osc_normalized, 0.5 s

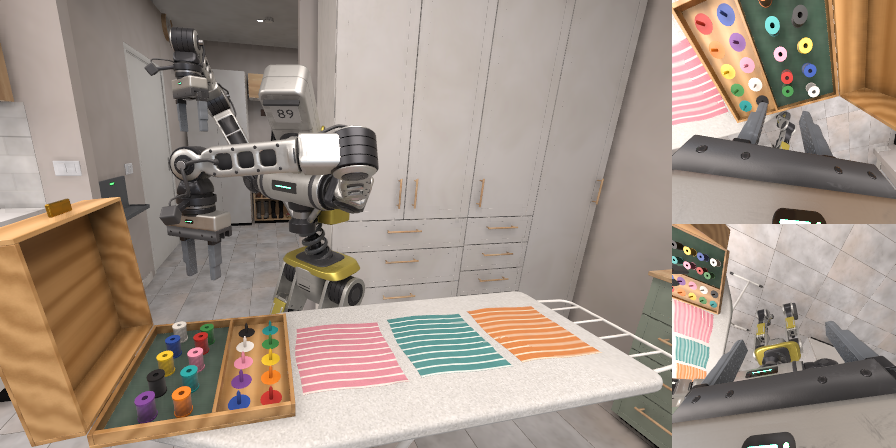R 316 -129 1338, 0 0 -100, 0 -100 0, 110. L 461 183 1056, 0 0 -100, 41 -91 0, 46. Base. Camera 708 748 1310, -72 -64 -26, -67 74 2

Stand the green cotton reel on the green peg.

[0.000, 0.000, 0.000, 0.000, 0.000, 0.000, -1.00, -0.071, -0.033, -0.246, 0.004, 0.003, 0.520, 0.16, 0.000, 0.000, 0.000]
